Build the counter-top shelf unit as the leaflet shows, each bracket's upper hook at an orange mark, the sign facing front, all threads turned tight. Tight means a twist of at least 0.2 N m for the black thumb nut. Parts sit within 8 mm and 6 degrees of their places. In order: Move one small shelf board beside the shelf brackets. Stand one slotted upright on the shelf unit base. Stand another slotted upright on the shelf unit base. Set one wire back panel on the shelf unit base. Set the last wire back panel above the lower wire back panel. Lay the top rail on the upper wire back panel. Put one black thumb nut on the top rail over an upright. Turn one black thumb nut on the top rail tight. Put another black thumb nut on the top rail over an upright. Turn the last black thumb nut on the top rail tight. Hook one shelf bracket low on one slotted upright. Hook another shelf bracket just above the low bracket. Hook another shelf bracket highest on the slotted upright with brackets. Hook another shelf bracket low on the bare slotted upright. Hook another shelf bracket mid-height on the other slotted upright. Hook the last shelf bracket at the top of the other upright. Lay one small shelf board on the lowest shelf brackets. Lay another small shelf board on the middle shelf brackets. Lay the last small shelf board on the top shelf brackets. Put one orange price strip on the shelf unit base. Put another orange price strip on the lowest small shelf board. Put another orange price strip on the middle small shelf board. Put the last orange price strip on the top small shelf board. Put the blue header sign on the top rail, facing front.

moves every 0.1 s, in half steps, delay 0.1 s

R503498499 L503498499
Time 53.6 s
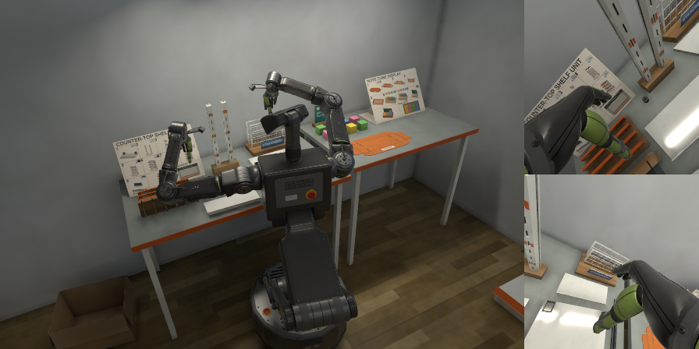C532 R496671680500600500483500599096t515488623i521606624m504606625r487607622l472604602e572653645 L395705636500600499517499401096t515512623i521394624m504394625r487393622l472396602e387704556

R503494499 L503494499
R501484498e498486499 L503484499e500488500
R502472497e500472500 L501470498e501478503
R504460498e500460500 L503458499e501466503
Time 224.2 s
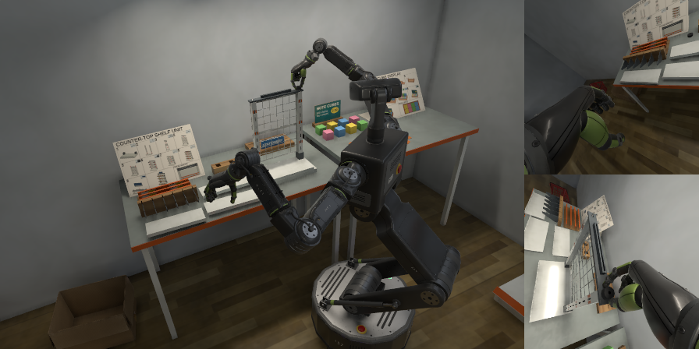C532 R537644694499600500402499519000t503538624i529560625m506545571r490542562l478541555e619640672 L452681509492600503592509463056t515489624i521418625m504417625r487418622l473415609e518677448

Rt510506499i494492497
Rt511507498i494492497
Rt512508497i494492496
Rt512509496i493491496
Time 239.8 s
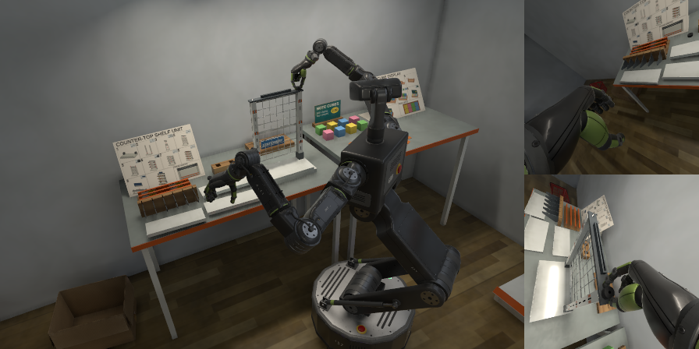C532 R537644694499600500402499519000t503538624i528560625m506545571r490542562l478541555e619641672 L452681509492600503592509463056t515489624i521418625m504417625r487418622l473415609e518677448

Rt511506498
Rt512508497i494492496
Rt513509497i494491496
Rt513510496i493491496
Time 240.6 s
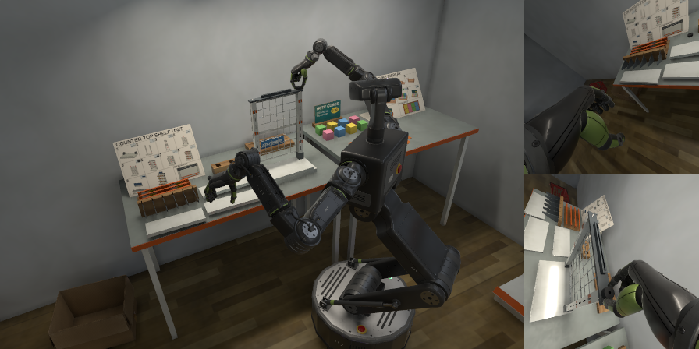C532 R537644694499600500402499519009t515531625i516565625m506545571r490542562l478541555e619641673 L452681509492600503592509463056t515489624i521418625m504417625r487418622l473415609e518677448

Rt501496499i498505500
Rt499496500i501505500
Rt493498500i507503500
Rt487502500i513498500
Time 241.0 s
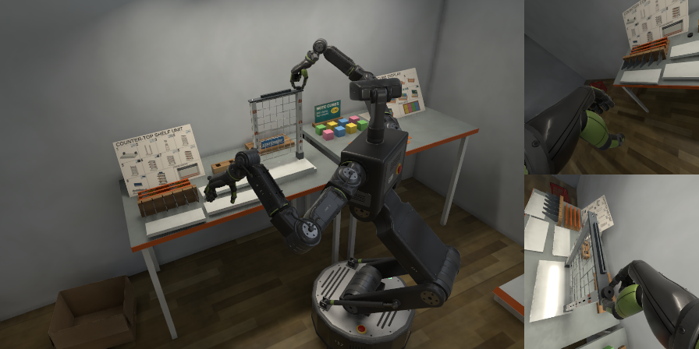C532 R537644694499600500402499519016t515527624i517570625m506545571r490542562l478541555e619641673 L452681509492600503592509463056t515489624i521418625m504417625r487418622l473415609e518677448

Rt484507500i515493500
Rt488508500i510492500
Rt497510500i502491499
Rt506512499i495489498
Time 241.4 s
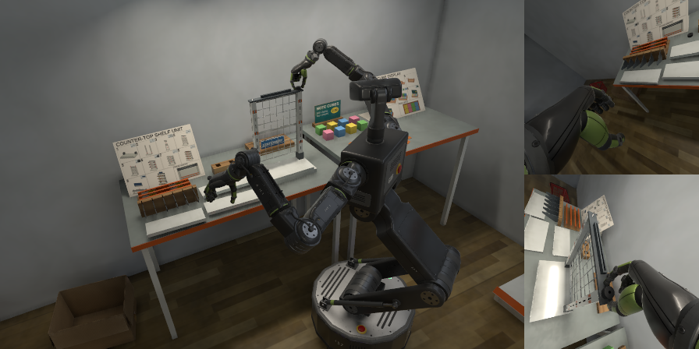C532 R537644694499600500402499519006t500533624i531563625m506545571r490542562l478541555e619641673 L452681509492600503592509463056t515489624i521418625m504417625r487418622l473415609e518677448

Rt510513498i493487496
Rt511507499i495491497
Ri495491497
Rt511507499i494491497
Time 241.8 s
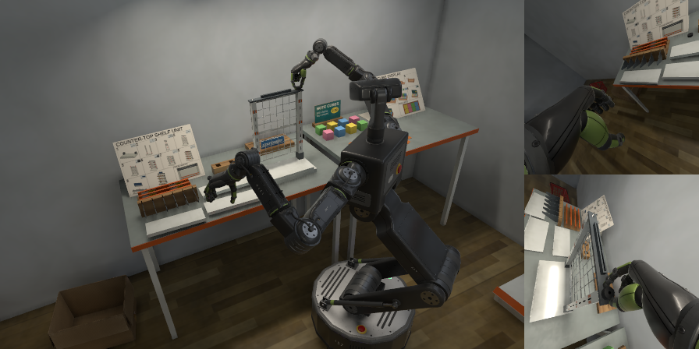C532 R537644694499600500402499519001t503536624i528561625m506545571r490542562l478541555e619641672 L452681509492600503592509463056t515489624i521418625m504417625r487418622l473415609e518677448

Rt511508498i493491497
Rt512509497i493491496
Rt512510496i494490496
Rt512512496i495489496
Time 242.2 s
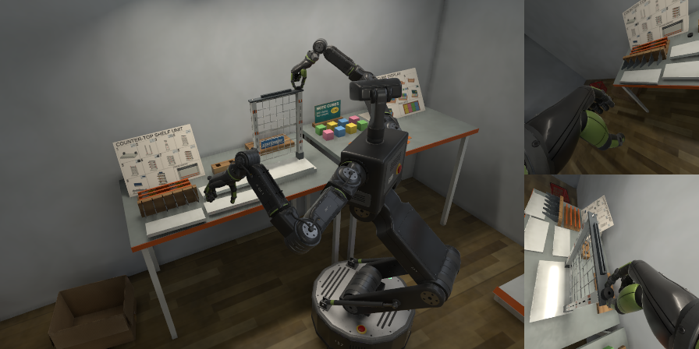C532 R537644694499600500402499519007t510532625i521564625m506545571r490542562l478541555e619641672 L452681509492600503592509463056t515489624i521418625m504417625r487418622l473415609e518677448

Rt510513495i496489496
hold
Rt502499499i497502500
Rt501496500i499505500
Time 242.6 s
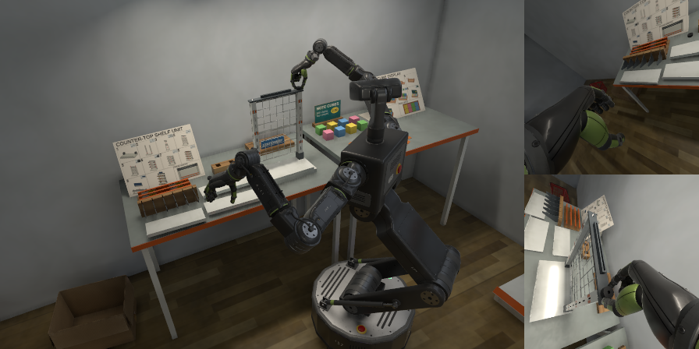C532 R537644694499600500402499519009t517531624i516565625m506545571r490542562l478541555e619641673 L452681509492600503592509463056t515489624i521418625m504417625r487418622l473415609e518677448

Rt500495500i499505500
Rt496497500i504503500
Rt489500500i510500500
Rt484505500i515495500
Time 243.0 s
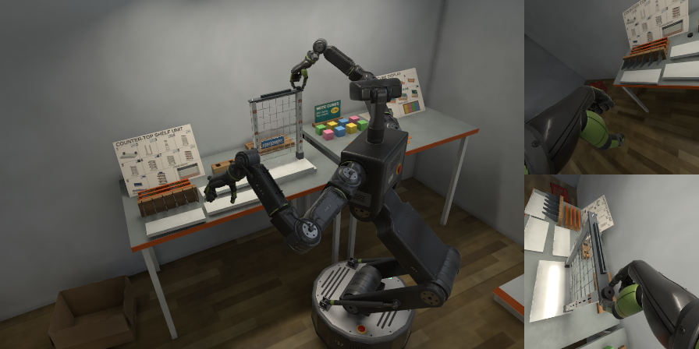C532 R537644694499600500402499519016t515527624i517570625m506545571r490542562l478541555e619641673 L452681509492600503592509463056t515489624i521418625m504417625r487418622l473415609e518677448

Rt485508500i513493500
Rt494509499i506492499
Rt503511499i498490498
Rt509513498i493487497
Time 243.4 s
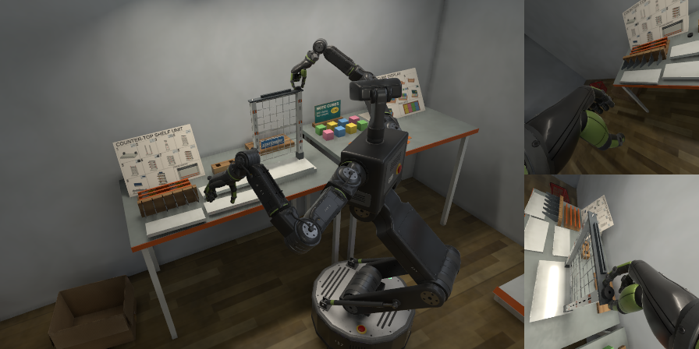C532 R537644694499600500402499519004t500535624i531562625m506545571r490542562l478541555e619641673 L452681509492600503592509463056t515489624i521418625m504417625r487418622l473415609e518677448

Rt511508500i494490498
Rt510507499
Rt511507499i495492497
Rt511507498i494492496
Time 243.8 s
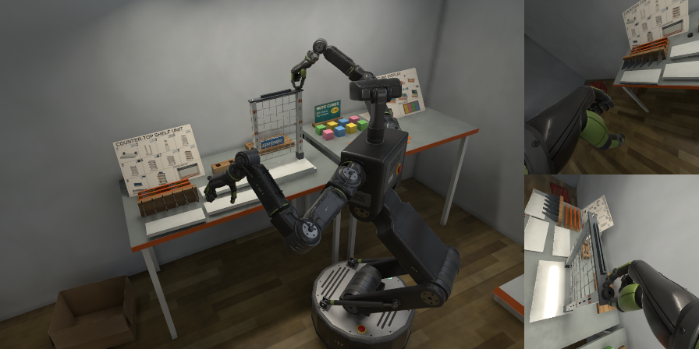C532 R537644694499600500402499519001t504537624i528560625m506545571r490542562l478541555e619641672 L452681509492600503592509463056t515489624i521418625m504417625r487418622l473415609e518677448

Rt511508497i493492496
Rt512509496i493491496
Rt512510496i493490496
Rt512512496
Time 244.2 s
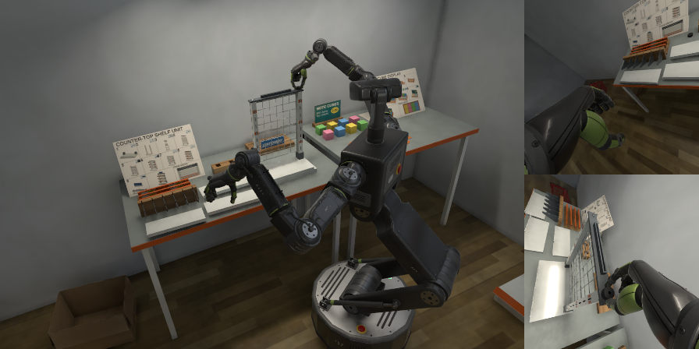C532 R537644694499600500402499519008t510532624i520564625m506545571r490542562l478541555e619641672 L452681509492600503592509463056t515489624i521418625m504417625r487418622l473415609e518677448

Ri497489497
Rt505500500i497501500
Rt503498500i498504500
Rt502496500i498505500
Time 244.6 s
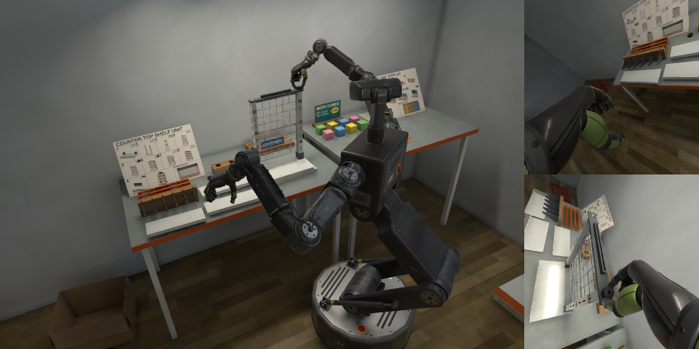C532 R537644694499600500402499519010t516530625i516566625m506545571r490542562l478541555e619641673 L452681509492600503592509463056t515489624i521418625m504417625r487418622l473415609e518677448

Rt498497499i501504499
Rt491499500i507501500
Rt485503500i513497500
Rt484507500i515493500
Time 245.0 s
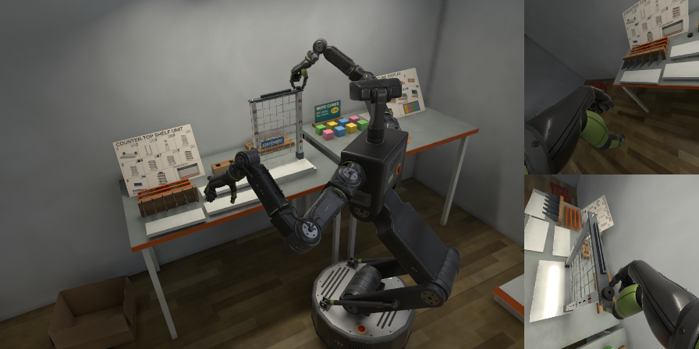C532 R537644694499600500402499519015t512527624i519570625m506545571r490542562l478541555e619641673 L452681509492600503592509463056t515489624i521418625m504417625r487418622l473415609e518677448

Rt491508500i510492500
Rt500510499i501490499
Rt508512498i495488497
Rt510513498i493487496
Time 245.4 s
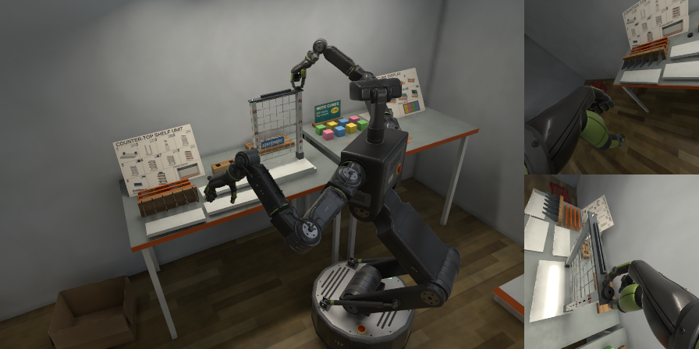C532 R537644694499600500402499519001t502537624i530560625m506545571r490542562l478541555e619641673 L452681509492600503592509463056t515489624i521418625m504417625r487418622l473415609e518677448

Rt510507499i494491497
Rt510507499
Rt511507498i494492497
Rt512508498i494492497
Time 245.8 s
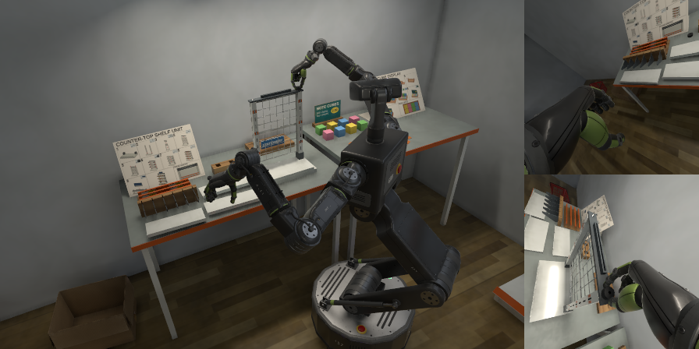C532 R537644694499600500402499519002t504535624i527561625m506545571r490542562l478541555e619641672 L452681509492600503592509463056t515489624i521418625m504417625r487418622l473415609e518677448

Rt513509497i493491496
Rt513510496i493491496
Rt513511496i494489496
Rt511513496i496488496
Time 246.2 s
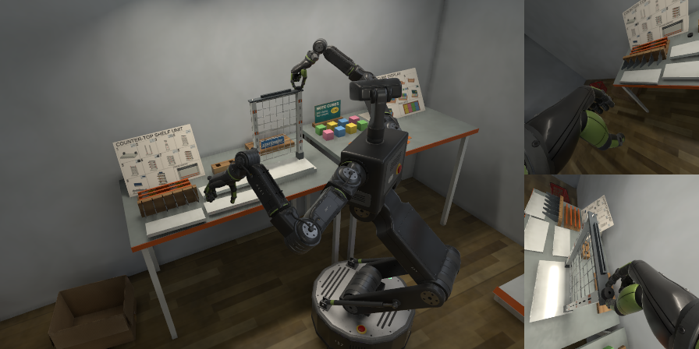C532 R537644694499600500402499519008t510531624i520565625m506545571r490542562l478541555e619641673 L452681509492600503592509463056t515489624i521418625m504417625r487418622l473415609e518677448

hold
Rt502499500i498502500
Rt501496499i499505500
Rt500496499i500505500
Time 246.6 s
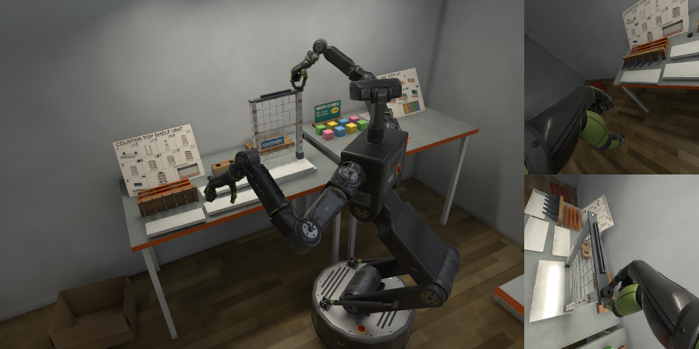C532 R537644694499600500402499519010t517530625i515566625m506545571r490542562l478541555e619641673 L452681509492600503592509463056t515489624i521418625m504417625r487418622l473415609e518677448

Rt494497500i505503500
R502500500t487501500i511499500
Rt484506500i515494500
Rt488509500i512492500
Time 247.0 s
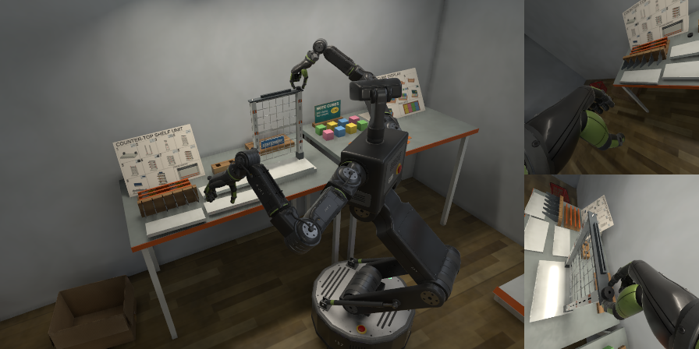C532 R537644694499600500402499519013t505528624i525568625m506545571r490542562l478541555e619641673 L452681509492600503592509463056t515489624i521418625m504417625r487418622l473415609e518677448

Rt496510500i504491499
Rt505511499i497489498
Rt509513498i493488496
Rt511508499i494491497
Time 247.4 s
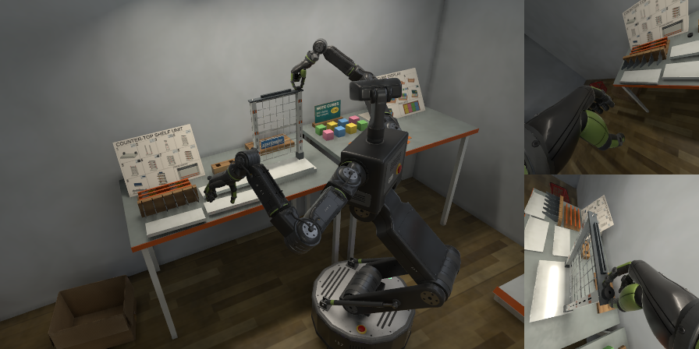C532 R537644694499600500402499519000t502537624i530560625m506545571r490542562l478541555e619641673 L452681509492600503592509463056t515489624i521418625m504417625r487418622l473415609e518677448

hold
Rt511506499i494492497
Rt511508498
Rt511508497i493491496
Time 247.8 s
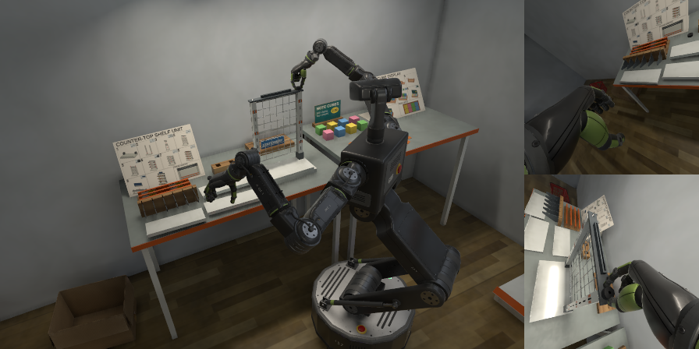C532 R537644694499600500402499519004t505535625i526562625m506545571r490542562l478541555e619641673 L452681509492600503592509463056t515489624i521418625m504417625r487418622l473415609e518677448

Rt512510496i494490496
Rt512511496i494490496
Ri495489496
Rt509513496
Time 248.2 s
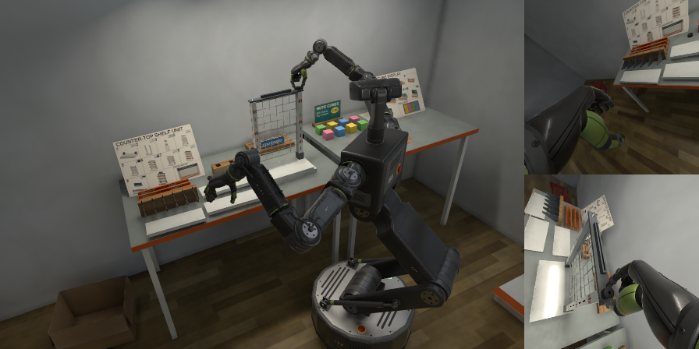C532 R537645694499600500402499519008t514531625i518565625m506545571r490542562l478541555e619641673 L452681509492600503592509463056t515489624i521418625m504417625r487418622l473415609e518677448

Rt503499499i497501500
Rt502497499i499504500
Rt500496499i499505500
Rt496497500i502504500
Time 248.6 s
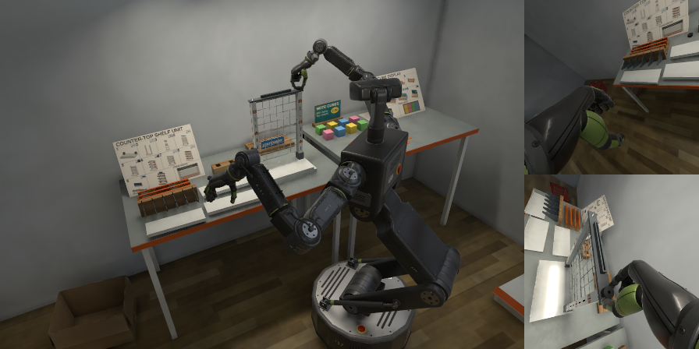C532 R537645694499600500402499519012t517529624i515567625m506545571r490542562l478541555e619641673 L452681509492600503592509463056t515489624i521418625m504417625r487418622l473415609e518677448

Rt490499500i509501500
Rt484504500i514496500
Rt485507500i514493500
Rt492509500i508492500
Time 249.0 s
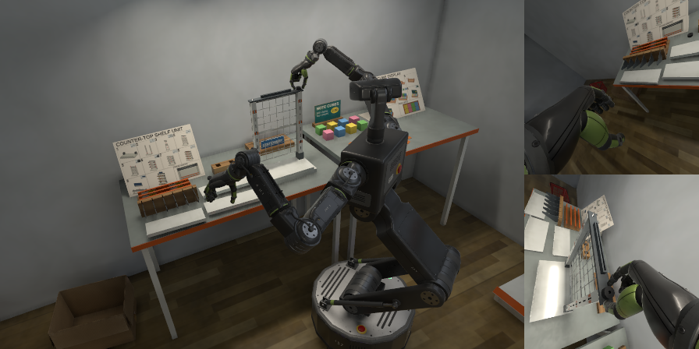C532 R537644694499600500402499519013t505529624i526568625m506545571r490542562l478541555e619641673 L452681509492600503592509463056t515489624i521418625m504417625r487418622l473415609e518677448

Rt502511500i500490499
Rt509513499i494488497
Rt510512498i493488496
Rt510507499i494491497
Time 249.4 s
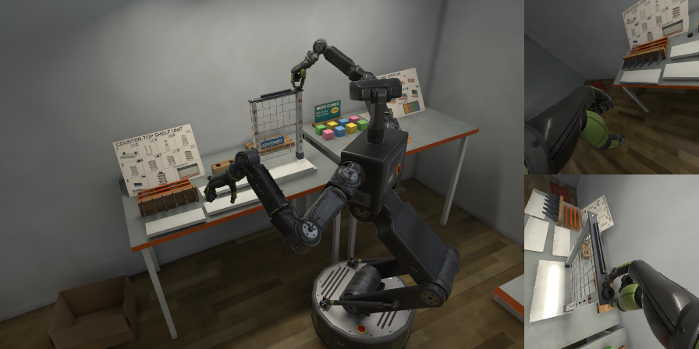C532 R537644694499600500402499519000t502538624i529560625m506545571r490542562l478541555e619641673 L452681509492600503592509463056t515489624i521418625m504417625r487418622l473415609e518677448

Rt511506499i495492497
Rt511506498i494492496
Rt512507497i494492496
Rt512509496i493491496
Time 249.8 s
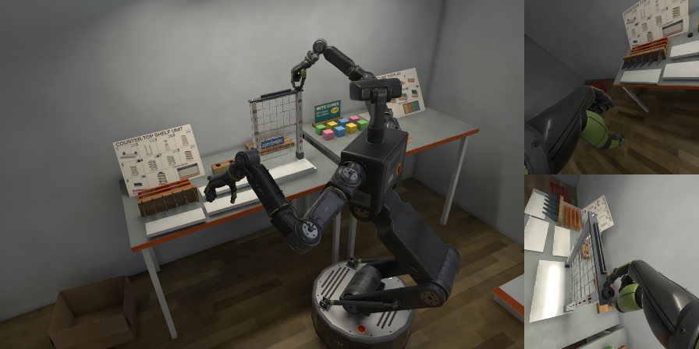C532 R537644694499600500402499519003t505535624i526562625m506545571r490542562l478541555e619641673 L452681509492600503592509463056t515489624i521418625m504417625r487418622l473415609e518677448

Rt513510496i494490496
Ri494490496
Rt510513496i496489497
Rt508514496
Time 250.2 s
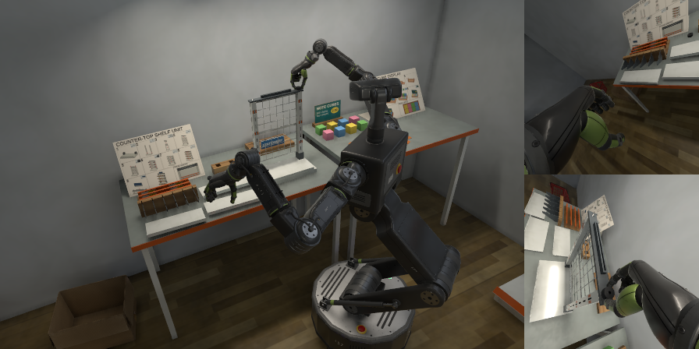C532 R537645694499600500402499519009t513531624i517565625m506545571r490542562l478541555e619641673 L452681509492600503592509463056t515489624i521418625m504417625r487418622l473415609e518677448

Rt503498499i498503500
Rt502496500i499505500
Rt499496500i501505500
Rt493498500i506502500
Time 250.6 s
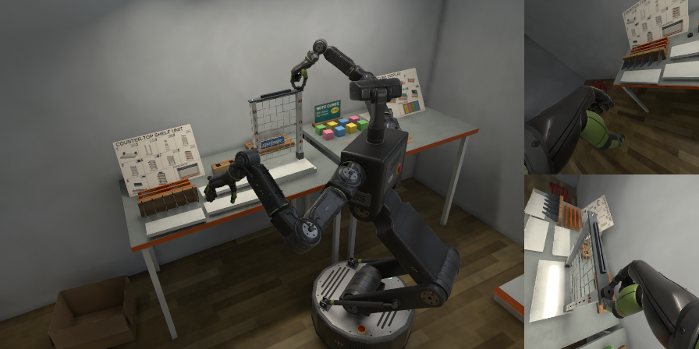C532 R537645694499600500402499519013t517528624i515568625m506545571r490542562l478541555e619641673 L452681509492600503592509463056t515489624i521418625m504417625r487418622l473415609e518677448

Rt486502500i512498500
Rt484506500i515494500
Rt489508500i511492500
Rt498510499i503491499
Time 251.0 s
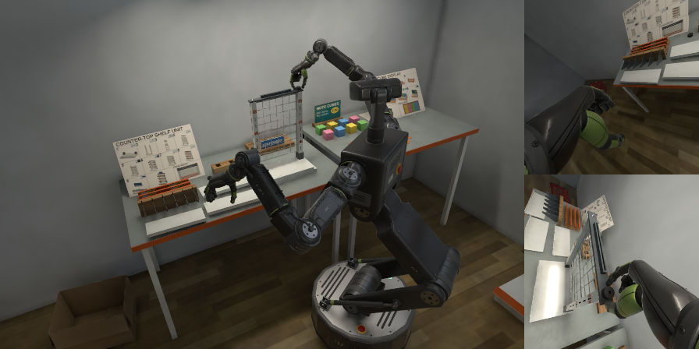C532 R537644694499600500402499519011t502530624i529566625m506545571r490542562l478541555e619641673 L452681509492600503592509463056t515489624i521418625m504417625r487418622l473415609e518677448

Rt506512499i496488498
Rt510513498i493487496
Rt511507499i494491497
hold
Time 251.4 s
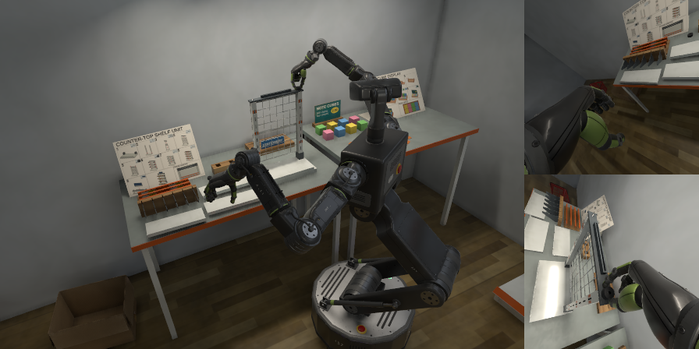C532 R537644694499600500402499519000t502538624i529560625m506545571r490542562l478541555e619641673 L452681509492600503592509463056t515489624i521418625m504417625r487418622l473415609e518677448

Rt511507499i494492497
Rt511508498i494491496
Rt511509497i493491496
Rt511510496i493490496
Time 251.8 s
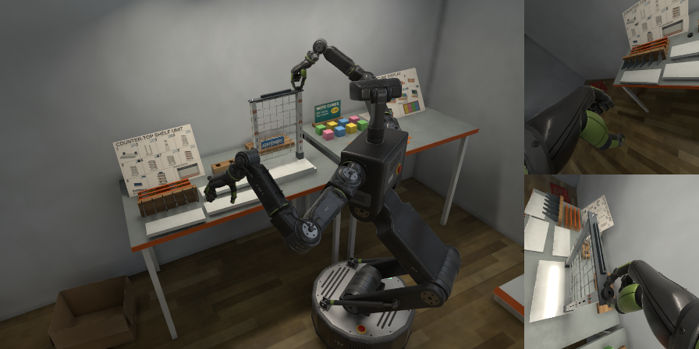C532 R537644694499600500402499519005t507534625i525563625m506545571r490542562l478541555e619641673 L452681509492600503592509463056t515489624i521418625m504417625r487418622l473415609e518677448

Rt511511496i494489496
Ri495489496
Rt508513496
Rt502499499i497502500
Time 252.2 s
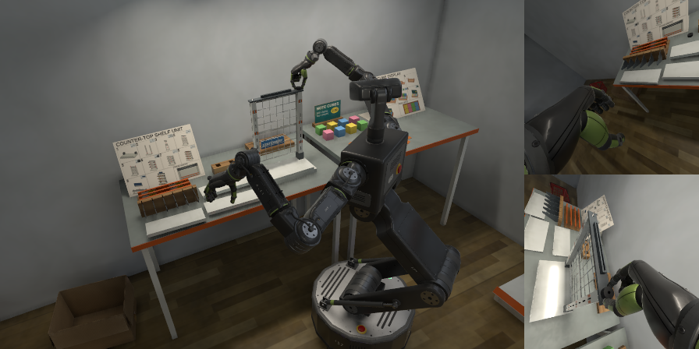C532 R537645694499600500402499519009t515531625i516565625m506545571r490542562l478541555e619641673 L452681509492600503592509463056t515489624i521418625m504417625r487418622l473415609e518677448

Rt501496499i499505500
Rt500495499
Rt495497500i504503500
Rt489500500i510500500
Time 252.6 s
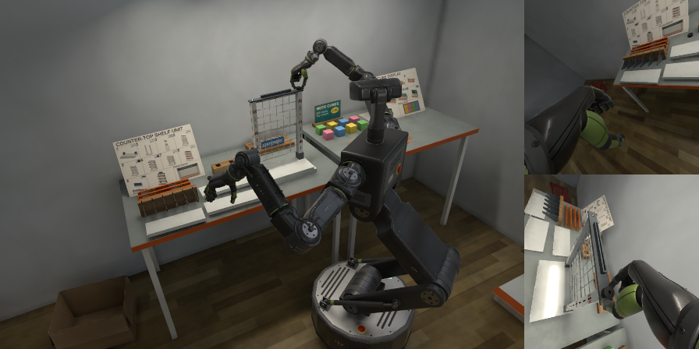C532 R537644694499600500402499519015t516527624i515569625m506545571r490542562l478541555e619641673 L452681509492600503592509463056t515489624i521418625m504417625r487418622l473415609e518677448

Rt484505500i514495500
Rt486508500i513493500
Rt494509500i506492499
Rt504511499i499490498
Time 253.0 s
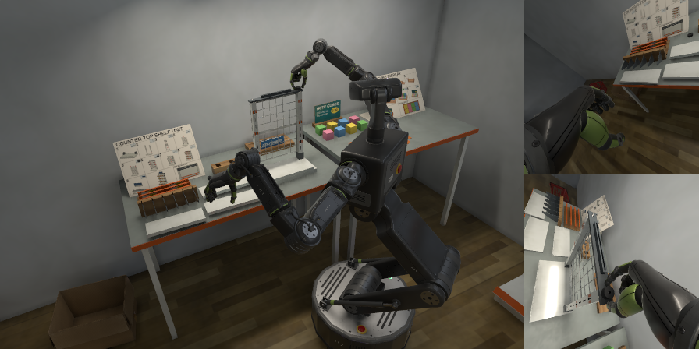C532 R537644694499600500402499519006t499533624i531563625m506545571r490542562l478541555e619641673 L452681509492600503592509463056t515489624i521418625m504417625r487418622l473415609e518677448

Rt510513499i494487497
Rt511508500i494490498
hold
Ri495492497
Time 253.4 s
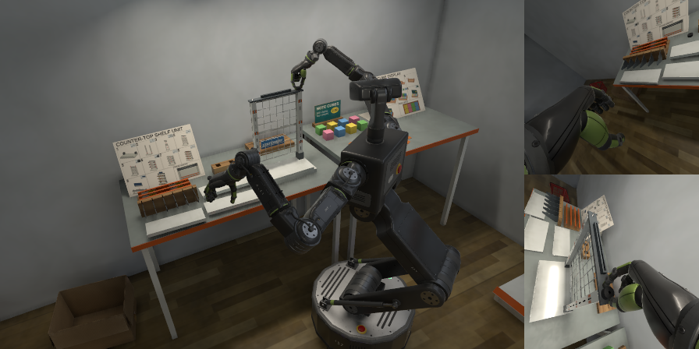C532 R537644694499600500402499519000t503537625i528560625m506545571r490542562l478541555e619641673 L452681509492600503592509463056t515489624i521418625m504417625r487418622l473415609e518677448

Rt509507499
hold
Ri496492497
Rt510508498
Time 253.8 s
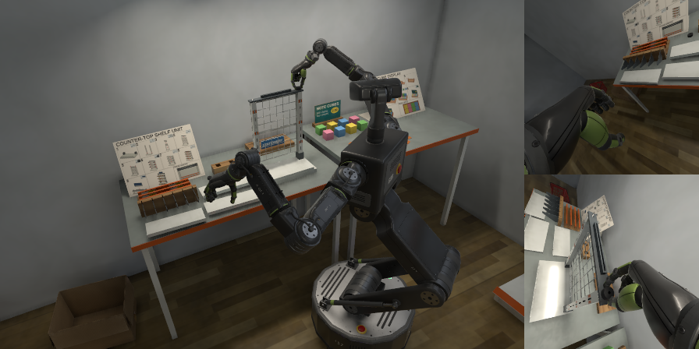C532 R537644694499600500402499519002t504536625i527561625m506545571r490542562l478541555e619641673 L452681509492600503592509463056t515489624i521418625m504417625r487418622l473415609e518677448

Ri496492497
Ri496491497
Rt506511497i496489496
Rt503506498i499494497
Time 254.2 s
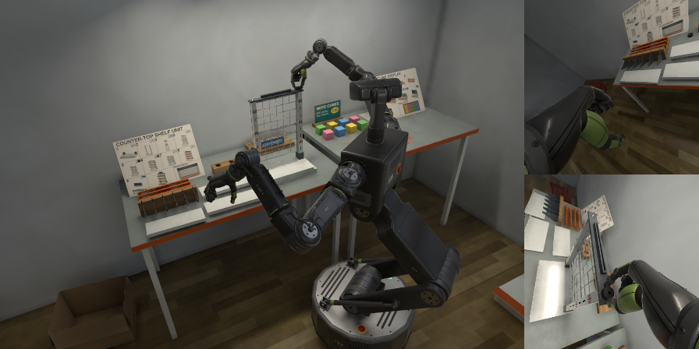C532 R537644694499600500402499519004t506534625i525562625m506545571r490542562l478541555e619641673 L452681509492600503592509463056t515489624i521418625m504417625r487418622l473415609e518677448

Rt498499499i502501499
Rt497496500i504504500
Rt499495500i500505500
Rt504494500i495506500
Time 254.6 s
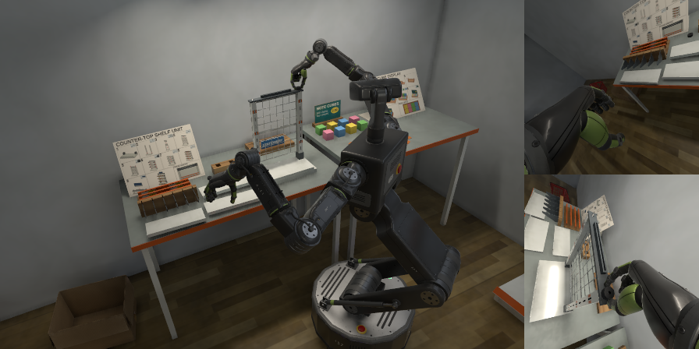C532 R537645694499600500402499519009t503531624i528565625m506545571r490542562l478541555e619641673 L452681509492600503592509463056t515489624i521418625m504417625r487418622l473415609e518677448

Rt509495500i490505500
Rt511496500i489503500
Rt499500500i501499500
Rt502498501i498499501m500499503r500500502l500500501
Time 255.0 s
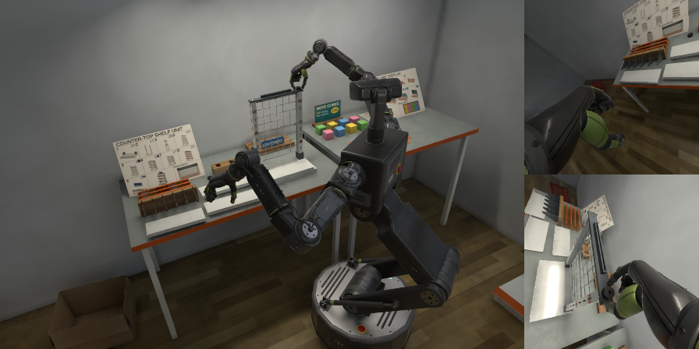C532 R537644694499600500402499519016t512526624i518570625m506545571r490542562l478541555e619641673 L452681509492600503592509463056t515489624i521418625m504417625r487418622l473415609e518677448

Rt502498501i497499501m500499504l501498503
Rt505504500i494503500r500498504l501498504
Rt503507500i497496500
Ri499495500
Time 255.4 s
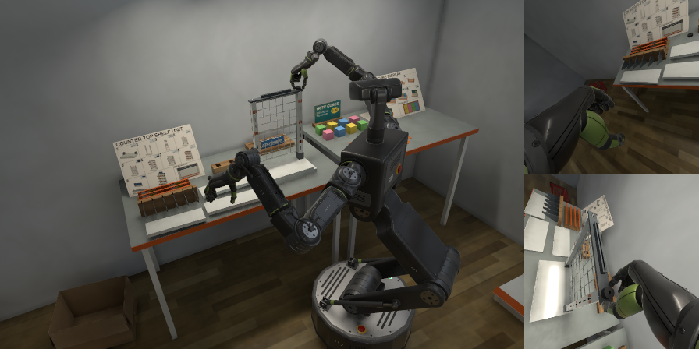C532 R537644694499600500402499519013t514529625i515570625m506544574r490540566l479539559e619641673 L452681509492600503592509463056t515489624i521418625m504417625r487418622l473415609e518677448

Rt501505500i500495500
Rt500502499i500498499
Rt501507498i501494499m500500499r500500499l500500499
Rt501511496i501490497m500500497r500500497l500500497
Rt502513496i502488497l501500497
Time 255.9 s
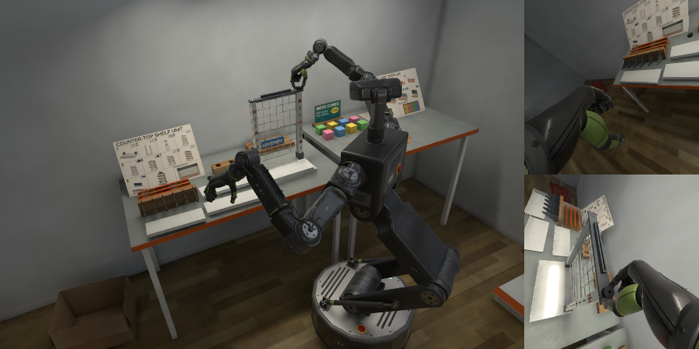C532 R537645694499600500402499519008t515532624i515566625m506544572r490540563l479539557e619641673 L452681509492600503592509463056t515489624i521418625m504417625r487418622l473415609e518677448

Rm500500497r500500497
Rt501512497m500500497r500500497l501501497
Rm500500497
Rm500500497r500500497
Rm500500497r500501497l500500498
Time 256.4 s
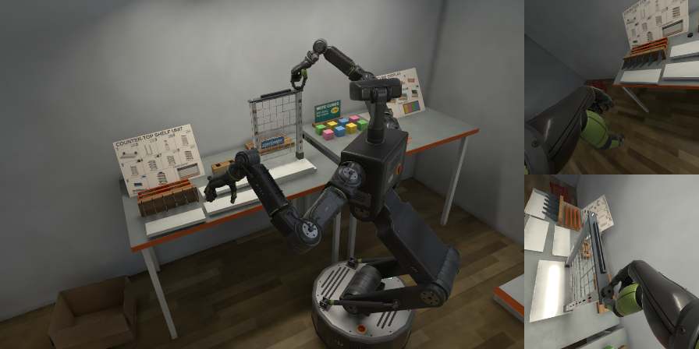C532 R537645694499600500402499519008t515532624i515566625m507544569r490540561l479540554e619641673 L452681509492600503592509463056t515489624i521418625m504417625r487418622l473415609e518677448

hold
Rm500500497r500501497l500501498
hold
Rm500500497r500501498l500501498
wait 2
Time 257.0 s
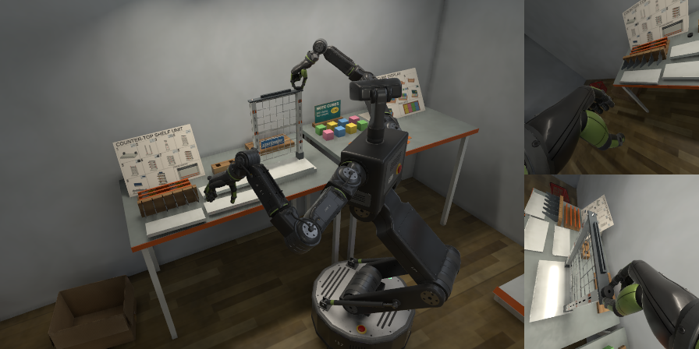C532 R537645694499600500402499519008t515532624i515566625m507544563r490542556l478541551e619641673 L452681509492600503592509463056t515489624i521418625m504417625r487418622l473415609e518677448

Rm500501499r499501499l500501500
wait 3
Rt501509498i501491498m500500501r500500501
Rt500498500i500502500m500500502r500499502l500499501
Rt499495500i501505500m500500503l500499502
Rt495496500i505504500r500499502
Rt489500500i510500500m500500502r500500502l501500502
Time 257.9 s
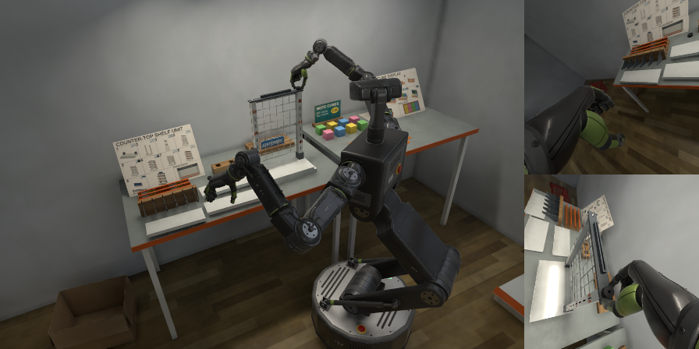C532 R537644694499600500402499519014t513528625i517570625m507545565r490541558l478541553e619641673 L452681509492600503592509463056t515489624i521418625m504417625r487418622l473415609e518677448

Rt486506500i514495500m500499502r500500502l501500502
Rt488508500i512493500r500500502
Rt496509499i505491499m500500502
Rt505511499i497489498r500500501l500500501
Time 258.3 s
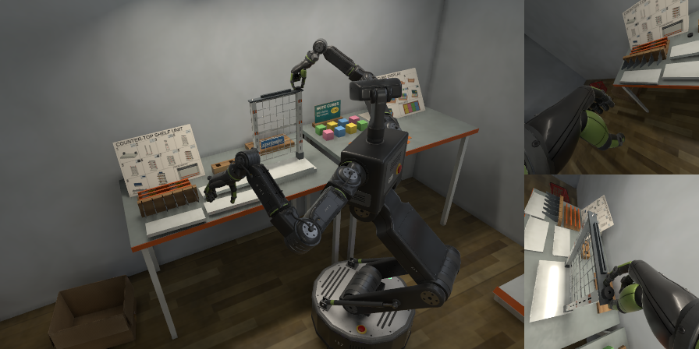C532 R537644694499600500402499519004t499534625i531564625m507544567r490541560l478541555e619641673 L452681509492600503592509463056t515489624i521418625m504417625r487418622l473415609e518677448

Rt510513499i493487497
Rt511508500i494491498m500500501r500500501
hold
Rt511507499i494491497
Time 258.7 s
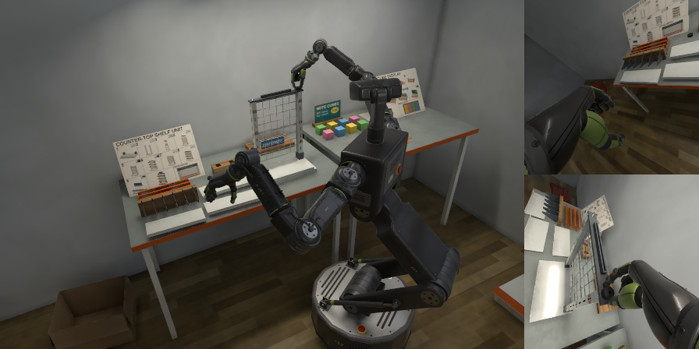C532 R537644694499600500402499519001t502537625i528562626m507544569r490541561l478541555e619641673 L452681509492600503592509463056t515489624i521418625m504417625r487418622l473415609e518677448

Rt512507498i494491496l501500501
Rt512508497i493491496
Rt513510496i494491496
Rt512511496i494490496m500500501
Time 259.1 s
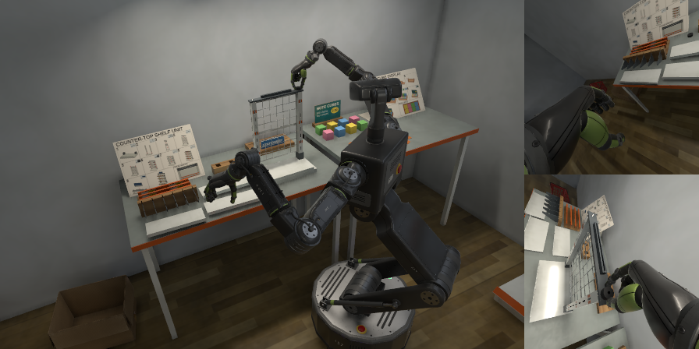C532 R537644694499600500402499519006t509533625i521564625m507544569r490541562l479541556e619641673 L452681509492600503592509463056t515489624i521418625m504417625r487418622l473415609e518677448

Rt511512496i495489497
Rt509513496
Rt503499499i497502500
Rt502496500i499504500
